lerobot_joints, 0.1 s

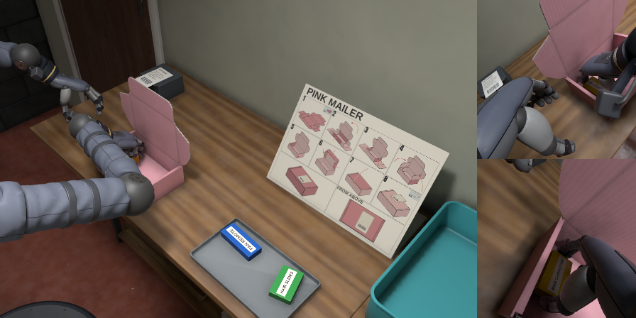R joints 64 10 -88 94 28 -85 84, 527 59 806, 0 0 -100, 100 1 0, 65, tips 15 8 124, 23 88 125, 6 88 125, -10 43 56, -22 42 51. L joints 79 68 -86 119 73 -48 40, 494 194 923, -9 -24 -97, -93 36 0, 73, tips 15 -3 125, 21 -91 125, 4 -91 125, -12 -92 121, -28 -93 108. Torso joints 655. Base. Camera 41 -922 1750, 52 53 -67, 71 -71 0
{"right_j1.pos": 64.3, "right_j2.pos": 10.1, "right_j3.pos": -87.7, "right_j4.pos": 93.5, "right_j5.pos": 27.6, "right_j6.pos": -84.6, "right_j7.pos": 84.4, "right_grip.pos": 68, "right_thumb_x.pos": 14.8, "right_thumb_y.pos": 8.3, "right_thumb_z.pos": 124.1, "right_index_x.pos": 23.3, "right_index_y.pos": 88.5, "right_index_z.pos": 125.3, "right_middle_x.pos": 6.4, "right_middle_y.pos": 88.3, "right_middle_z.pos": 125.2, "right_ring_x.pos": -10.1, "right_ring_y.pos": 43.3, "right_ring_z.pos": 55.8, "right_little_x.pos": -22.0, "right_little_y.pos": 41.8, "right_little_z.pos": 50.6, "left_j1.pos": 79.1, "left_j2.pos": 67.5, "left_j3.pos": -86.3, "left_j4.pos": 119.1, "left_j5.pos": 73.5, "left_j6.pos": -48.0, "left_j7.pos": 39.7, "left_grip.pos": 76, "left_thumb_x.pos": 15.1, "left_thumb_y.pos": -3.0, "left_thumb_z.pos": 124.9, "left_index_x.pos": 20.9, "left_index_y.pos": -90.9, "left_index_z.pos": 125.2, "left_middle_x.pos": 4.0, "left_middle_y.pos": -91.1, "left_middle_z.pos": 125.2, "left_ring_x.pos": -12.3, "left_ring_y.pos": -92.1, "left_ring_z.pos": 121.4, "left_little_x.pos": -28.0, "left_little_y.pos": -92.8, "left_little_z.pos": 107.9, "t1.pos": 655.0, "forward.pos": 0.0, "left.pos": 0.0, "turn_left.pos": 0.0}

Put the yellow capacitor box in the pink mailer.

{"right_j1.pos": 64.3, "right_j2.pos": 10.2, "right_j3.pos": -87.7, "right_j4.pos": 93.6, "right_j5.pos": 27.6, "right_j6.pos": -84.6, "right_j7.pos": 84.4, "right_grip.pos": 69, "right_thumb_x.pos": 14.8, "right_thumb_y.pos": 6.3, "right_thumb_z.pos": 124.1, "right_index_x.pos": 23.4, "right_index_y.pos": 90.5, "right_index_z.pos": 125.3, "right_middle_x.pos": 6.4, "right_middle_y.pos": 90.3, "right_middle_z.pos": 125.2, "right_ring_x.pos": -10.2, "right_ring_y.pos": 43.5, "right_ring_z.pos": 55.7, "right_little_x.pos": -21.6, "right_little_y.pos": 41.8, "right_little_z.pos": 50.5, "left_j1.pos": 79.1, "left_j2.pos": 67.5, "left_j3.pos": -86.3, "left_j4.pos": 119.1, "left_j5.pos": 73.4, "left_j6.pos": -48.0, "left_j7.pos": 39.7, "left_grip.pos": 76, "left_thumb_x.pos": 15.2, "left_thumb_y.pos": -2.7, "left_thumb_z.pos": 124.8, "left_index_x.pos": 21.2, "left_index_y.pos": -90.8, "left_index_z.pos": 124.8, "left_middle_x.pos": 4.0, "left_middle_y.pos": -91.1, "left_middle_z.pos": 124.4, "left_ring_x.pos": -12.3, "left_ring_y.pos": -92.1, "left_ring_z.pos": 121.4, "left_little_x.pos": -27.1, "left_little_y.pos": -92.8, "left_little_z.pos": 108.3, "t1.pos": 655.0, "forward.pos": -0.2, "left.pos": 0.0, "turn_left.pos": 0.0}
